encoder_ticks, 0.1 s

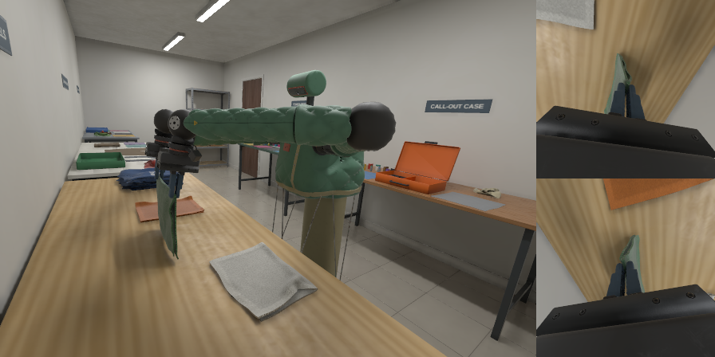R joints 84 25 -76 98 76 -99 -20, 809 14 1024, 17 -1 -99, -99 0 -17, 5. L joints 104 50 -102 105 90 -81 -36, 810 255 1024, 16 0 -99, 99 0 16, 5. Torso joints 629. Base. Camera 983 1009 1264, -55 -80 -24, -83 55 6
3006,2336,1181,3166,2915,925,1824,5,3228,2616,893,3239,3072,1126,1643,5,629,0,0,2048

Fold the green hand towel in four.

3003,2340,1186,3185,2928,914,1839,4,3228,2625,896,3259,3081,1115,1653,4,629,0,0,2048
